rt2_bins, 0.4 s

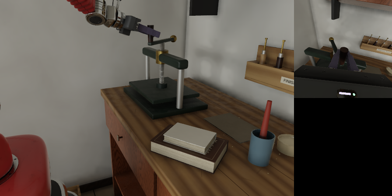R 657 348 333, 93 14 -34, 15 -99 1, 26. Camera 220 -594 429, 36 86 -35, 92 -39 -1

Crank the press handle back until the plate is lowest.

0 128 200 126 129 128 148 211
